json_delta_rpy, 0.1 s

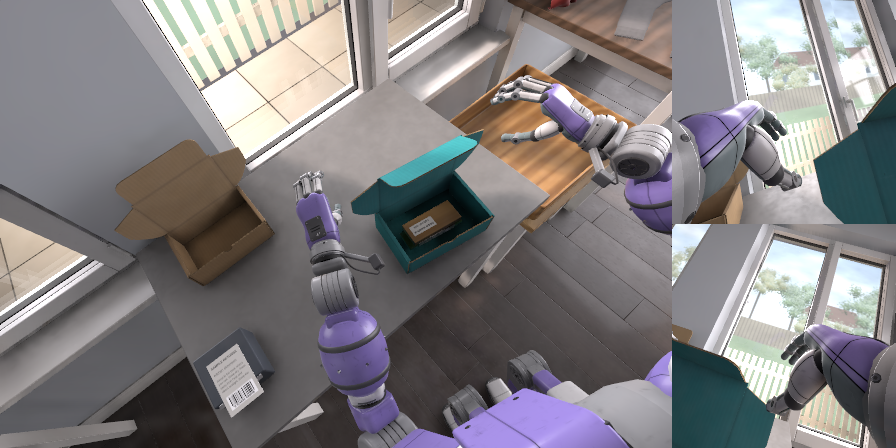R 541 -161 254, 68 50 -53, 58 7 81, 66, tips 15 6 125, 21 86 126, 4 87 125, -13 87 121. L 608 202 195, 71 -40 -58, -67 -12 -73, 65, tips 15 -7 125, 21 -87 125, 4 -87 125, -13 -87 121. Base. Camera 229 276 795, 45 -8 -89, -44 -89 -14

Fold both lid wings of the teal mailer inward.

{"right": {"position": {"x": 8.7, "y": -7.0, "z": -7.8}, "rotation": {"roll": 0.6, "pitch": 0.9, "yaw": -1.5}}, "left": {"grip": 0.68}}
